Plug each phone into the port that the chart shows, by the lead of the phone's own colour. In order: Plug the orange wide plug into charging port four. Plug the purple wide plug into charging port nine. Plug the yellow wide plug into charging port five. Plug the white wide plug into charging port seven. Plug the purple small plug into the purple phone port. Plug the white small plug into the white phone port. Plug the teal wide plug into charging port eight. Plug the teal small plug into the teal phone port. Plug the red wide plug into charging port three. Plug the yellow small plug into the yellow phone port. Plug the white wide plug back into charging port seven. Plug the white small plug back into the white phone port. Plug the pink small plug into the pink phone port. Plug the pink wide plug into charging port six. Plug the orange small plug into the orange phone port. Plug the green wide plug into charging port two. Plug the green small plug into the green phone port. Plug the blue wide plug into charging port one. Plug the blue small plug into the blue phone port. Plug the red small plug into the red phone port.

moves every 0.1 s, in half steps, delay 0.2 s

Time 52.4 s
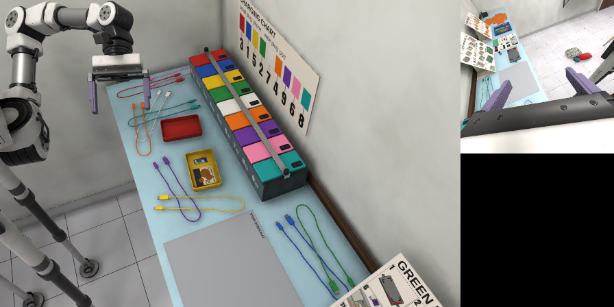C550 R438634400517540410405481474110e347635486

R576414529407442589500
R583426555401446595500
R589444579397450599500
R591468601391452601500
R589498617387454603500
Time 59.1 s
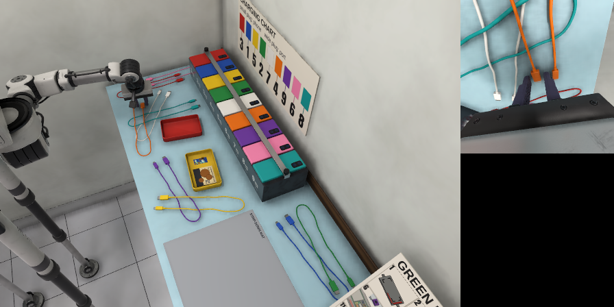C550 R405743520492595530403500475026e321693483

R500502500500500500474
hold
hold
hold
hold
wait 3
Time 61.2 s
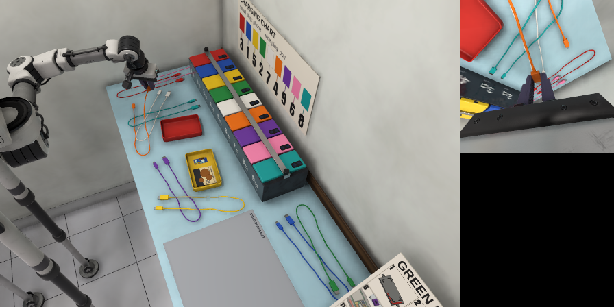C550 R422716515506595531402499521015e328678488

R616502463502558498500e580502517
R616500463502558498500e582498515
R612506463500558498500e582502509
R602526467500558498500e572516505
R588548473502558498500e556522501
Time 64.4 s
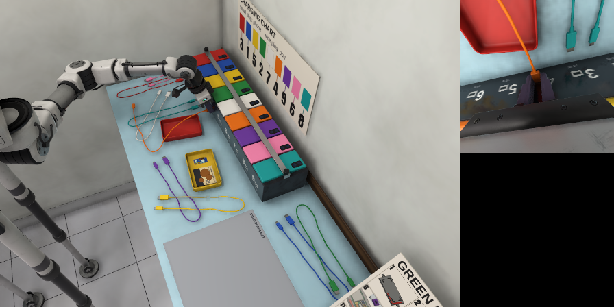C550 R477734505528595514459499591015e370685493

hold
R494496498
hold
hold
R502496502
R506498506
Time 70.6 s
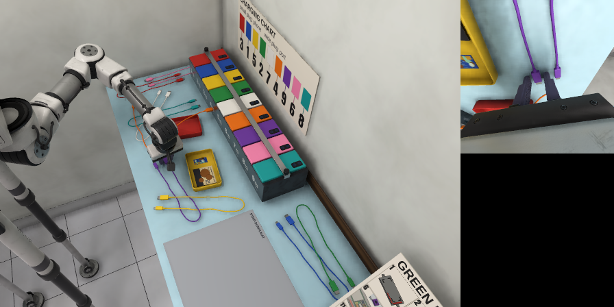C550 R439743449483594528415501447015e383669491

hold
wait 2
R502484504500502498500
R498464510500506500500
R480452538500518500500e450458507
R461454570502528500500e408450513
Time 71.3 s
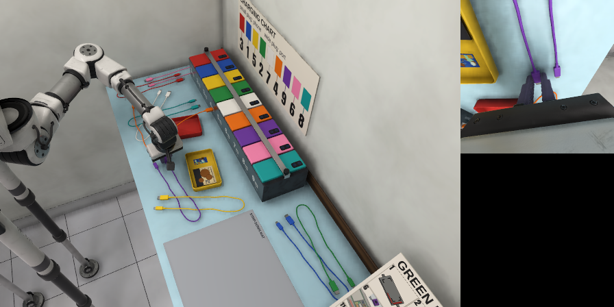C550 R439741449484595528415501448015e383669492

R451456591502538500500e378452510
R451454599504542500500e372458500
R453450603506544500500e366456490
R457442605508546500500e370456478
R461434606510548500500e376458468
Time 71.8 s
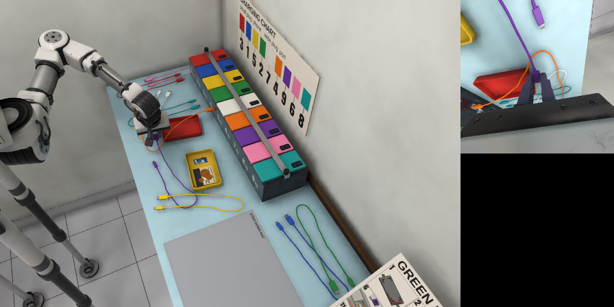C550 R428729469492594533403501475015e359658493

R467426604512548500500e386460461
R479408590516550498500e403462457
R491388568520550496500e419464457
R508372538522548494500e442462461
R520364512524544494500e462462468
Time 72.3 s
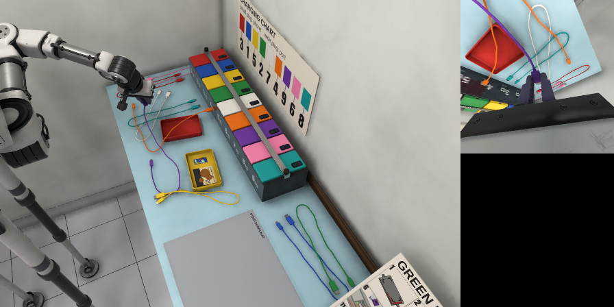C550 R420709494508590542402501517015e329647485

R528360496524540492500e474468474
R530360488522538488500e478476478
R532358486520540486500e482484482
R532358486520540486500e488492490
R536360480518538486500e500496498
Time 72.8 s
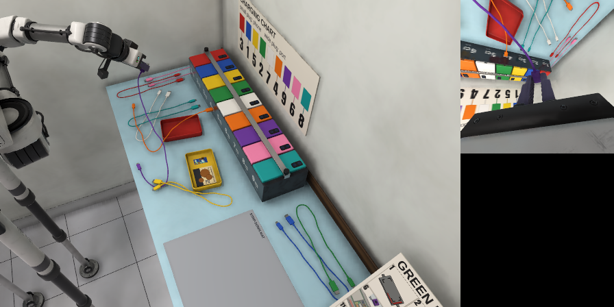C550 R426674495532580552415500552015e318639477

R538362472516536484500e510494502
R542366463514534484500e522488506
R545370453514532482500e530482508
R549376443512530482500e548482517
R553380435510528484500e568488527
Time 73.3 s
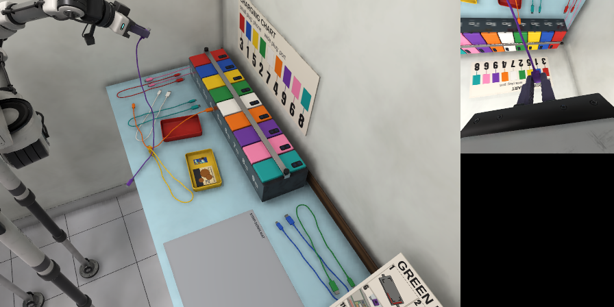C550 R435638488558566548436500577015e319636476

R555386429508526484500e584484527
R555388425508524484500e592480523
R553388423508522484500e606482521
R553390421508522484500e620484518
R555392419506522484500e628482508
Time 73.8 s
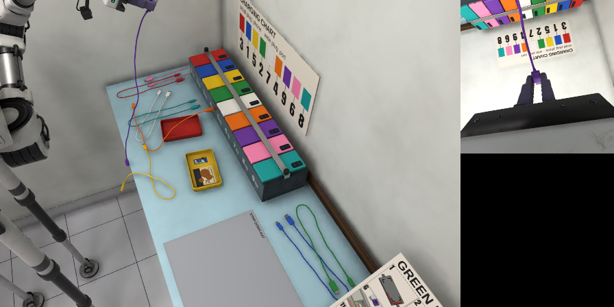C550 R449608470576553537456500590015e336631481

R555398415504522484500e622476494
R551420399504522488500e620476482
R547444383502520492500e604470471
R542476369500518498500e602472465
R534500362500516502500e591472461
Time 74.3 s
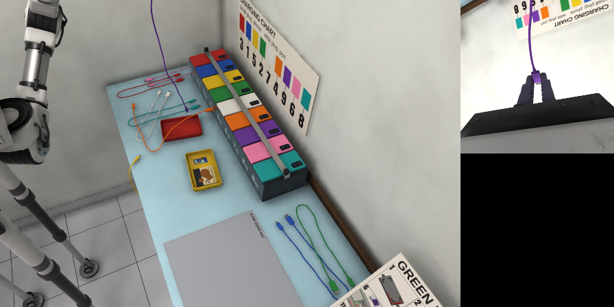C550 R462583447588542523475500597015e367625481

R530516360500514504500e585474455
R528518360500514506500e587476445
R528518358500514506500e589478437
R530518358498514506500e599486429
R530518360498514506500e609496417
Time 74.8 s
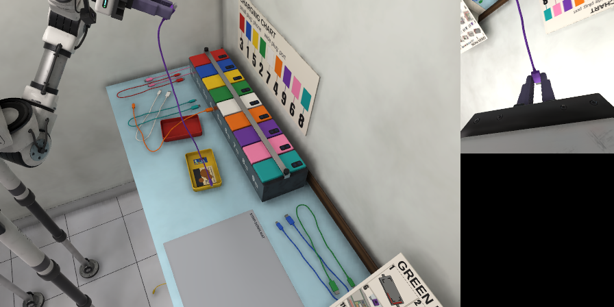C550 R471584412589545511488499599015e391618470

R528518360500514506500e609502407
R528518360502514506500e597504399
R528516360500514506500e583504393
R528516360500514504500e571506391
R530522364500512504500e559508395
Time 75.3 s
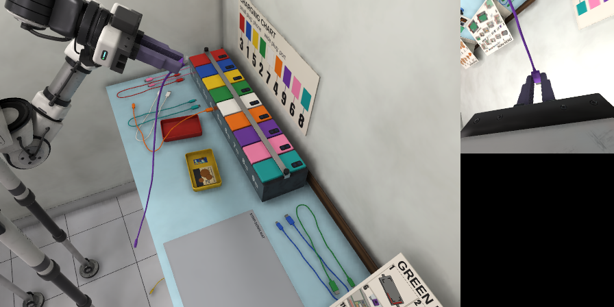C550 R478588376587550501500499600015e417616448

R535550392500508510500
R543582433500504516500
R546610487502496518500
R546624525502492520500e530558526
R545630545500490522500e523560540
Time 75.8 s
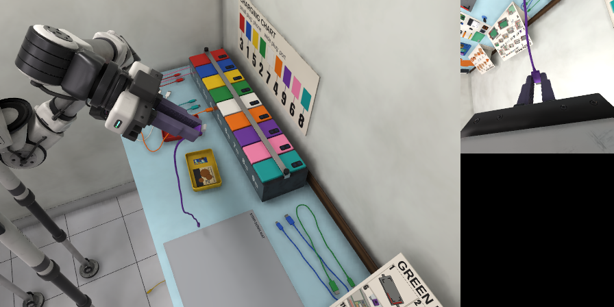C550 R488601349582557495506500600015e431620426

R545630547500488524500e513552544
R545628547500488522500e514552538
R543626545500488522500e514556534
R541628547500488522500
R535628548500486522500
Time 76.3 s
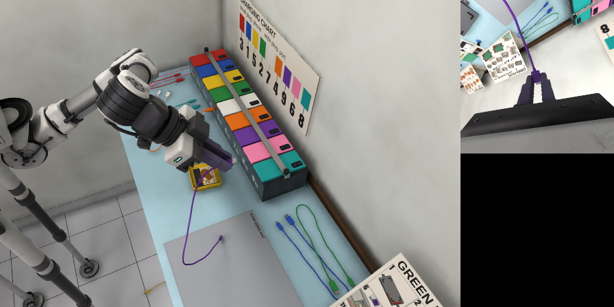C550 R501637361568573504495499600015e438637436

R529626552498486520500e508564532
R523624552498486518500e491536542
R517622556498486518500e487532544
R509618558498484518500e492546538
R503618560496484518500e492558538
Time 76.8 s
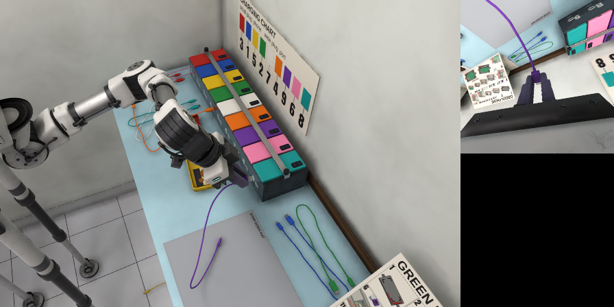C550 R508667373555583510484499599015e439649443

R501610556496486514500
R500568538498490508500
R498526514500496504500
hold
hold
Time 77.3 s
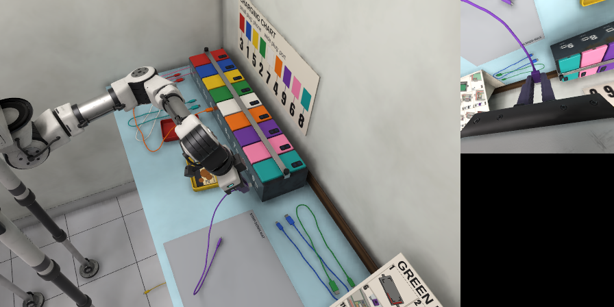C550 R509691386544589513473499596015e436661453

hold
hold
hold
R500546526498494506500
R499592550496488512500e486546528
R499618566496484514500e480560536
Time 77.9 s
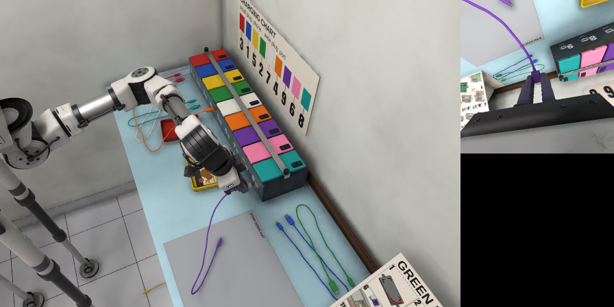C550 R508692386544589513473499596015e436663453

R499610566496486512500
R499604566496488510500e472556536
R499602568498492510500e470550534
R503592564498494508500e472546528
R507578556498494506500e476538522
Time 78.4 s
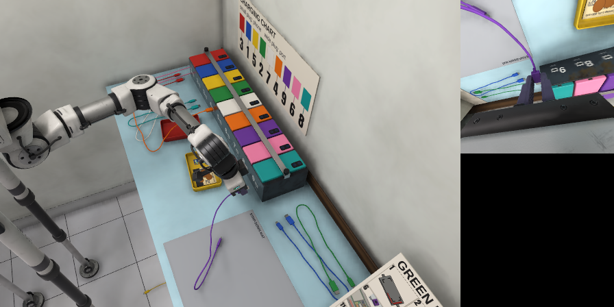C550 R508717401533593514463499593015e431676461

R515552542
R524526530500498502500
R520508514
hold
hold
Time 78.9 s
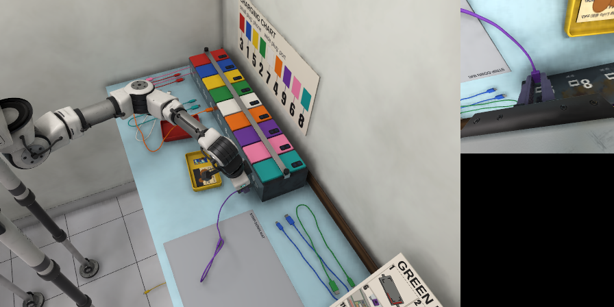C550 R511734414528595514459498591015e426684465

hold
hold
hold
hold
hold
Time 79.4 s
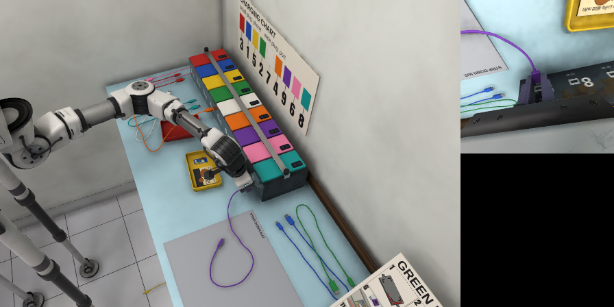C550 R512735415527595514459498591015e427684464

hold
hold
R506498500
R512496500500502498500
R514496500
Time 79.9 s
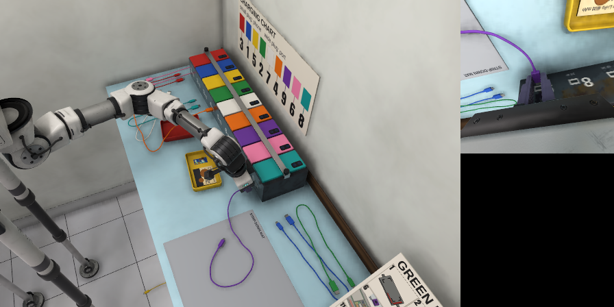C550 R512735415527595514459498591015e427684464

R510498502
R510500504
R512500504
R514500504
R518500508
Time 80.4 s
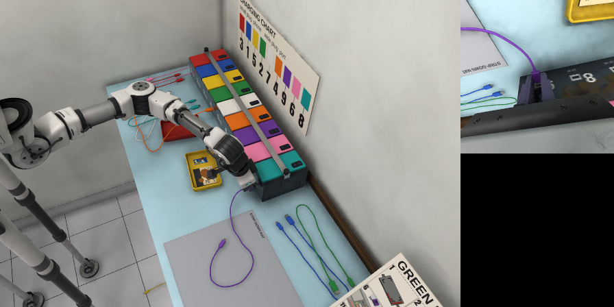C550 R515734415528595514460498591015e428683463

R520500508
R520500510
hold
hold
R506500504
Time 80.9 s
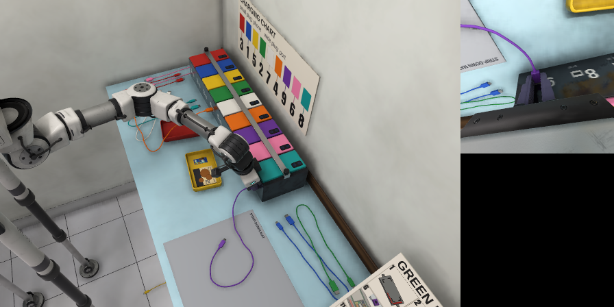C550 R517734416527595514459498591015e429683462

R500500502
hold
hold
R500500502500500500514
R500500502500500500512
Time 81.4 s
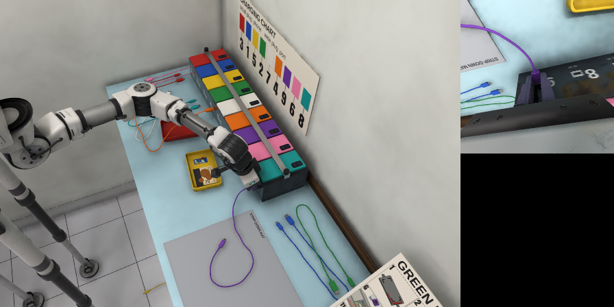C550 R517734416528595514460498591015e429684462

hold
hold
hold
hold
R500496500
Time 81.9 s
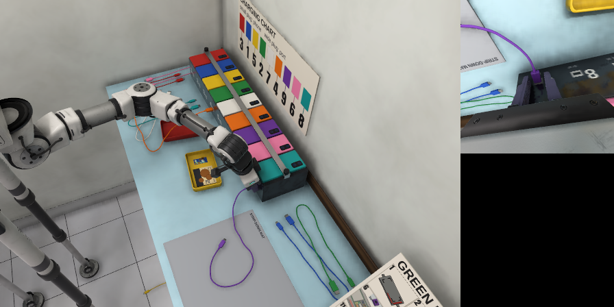C550 R517734416528595514460499591027e429684462

R492482496e500482504
R480464496500500500505
R450456499500500502500
R424458505498500506500
R404462511496500508500
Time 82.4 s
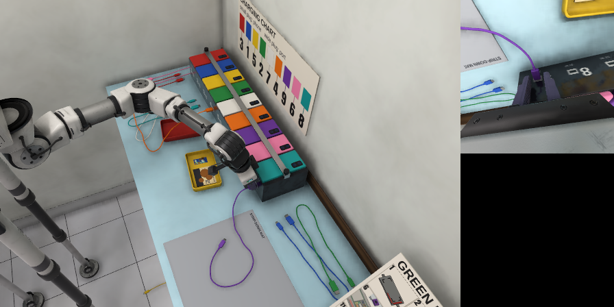C550 R514729416528595514459498591027e428681463

R394462513496500510500e445492551
R390466513496500510500e443488549
R390466513496500510500e443486545
R390466515496500510500e441490541
R390464515496500510500e437460541
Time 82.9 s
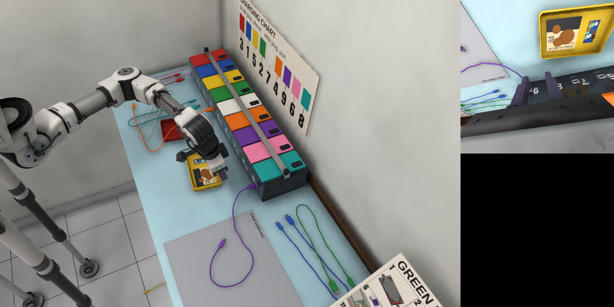C550 R489720418522597511460499591032e416678475

R390466513496500512500e433450543
R388468515496500512500e426438537
R394466513496500510500e426450533
R400468513496498510500e430468527
R422474509e448482517
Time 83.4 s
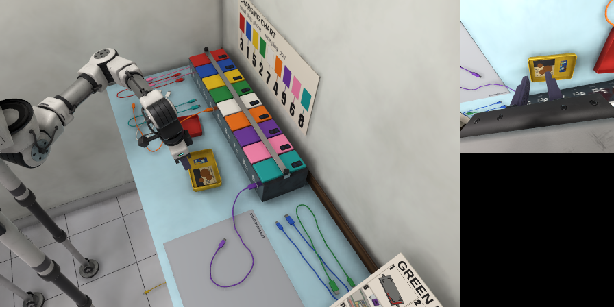C550 R458710422514599508460499591032e395667488

R446486507498500506500e458478511
R472492504
hold
R498500500500500502500
hold
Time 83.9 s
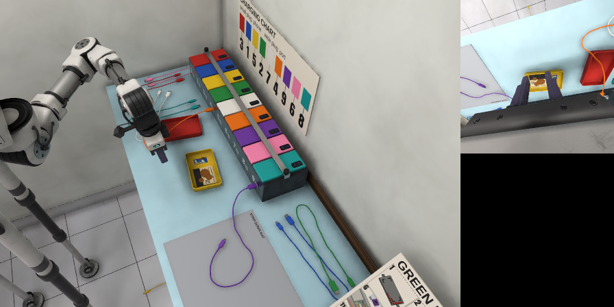C550 R446706423511599506459499591032e385662490

B499500500
B491500500
B479500500
B472500500
B476500500
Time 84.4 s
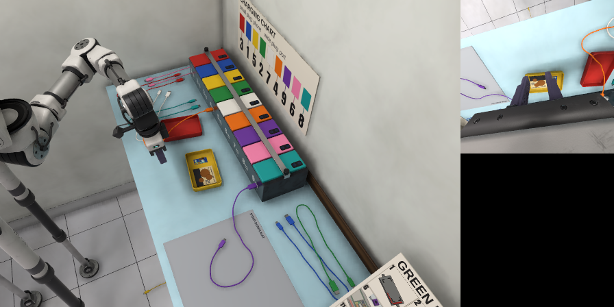C550 R444707422509599506459498591032e385662490

hold
hold
B501500500
B499500500
B496500500
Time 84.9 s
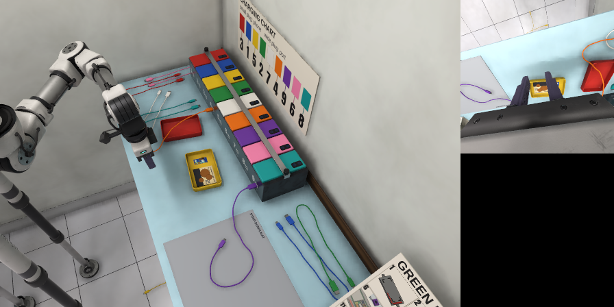C550 R438706418510599506459498591032e377662485

B495500500
B494500500
B494500500
B493500500
B492500500
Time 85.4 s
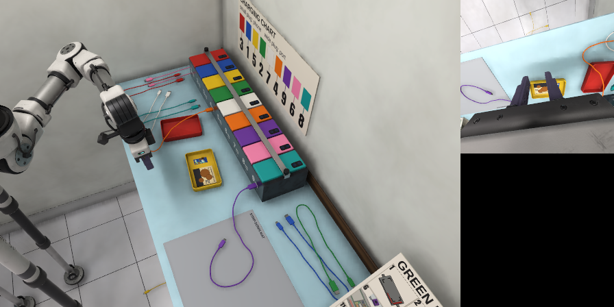C550 R435706416510599506459498591032e375662484

B491500500
B490500500
B490500500
B490500500
B490500500
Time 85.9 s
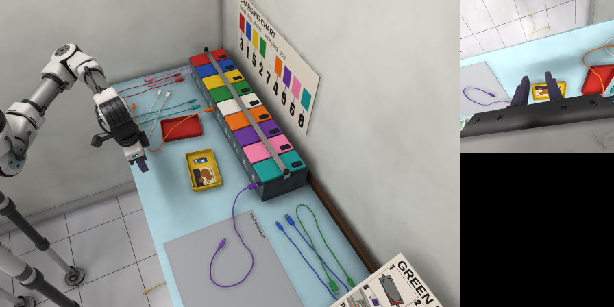C550 R432706414510599506459498591032e372662482

B489500500
B489500500
B489500500
B489500500
B488500500
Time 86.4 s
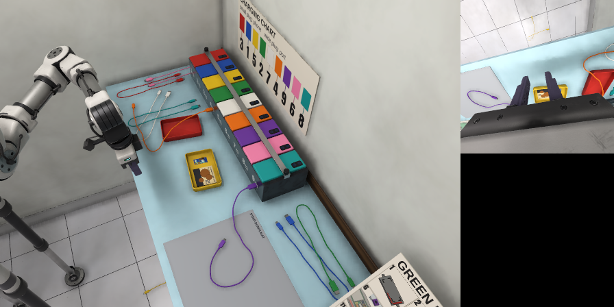C550 R427706411510599506459498591032e368662479

B488500500
B489500500
B490500500
B490500500
B490500500
